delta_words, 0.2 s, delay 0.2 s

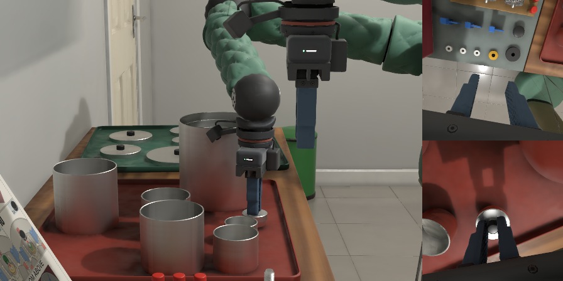R 80 436 1256, 0 100 0, 27 0 96, 14. L 113 194 827, 0 100 0, 9 0 100, 38. Base. Camera 479, 0 24 97, 100 0 0

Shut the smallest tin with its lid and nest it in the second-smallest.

R left 10 up 58 near 32 tipaway 0 close 14 L right 2 up 2 tipaway 0 B500500500
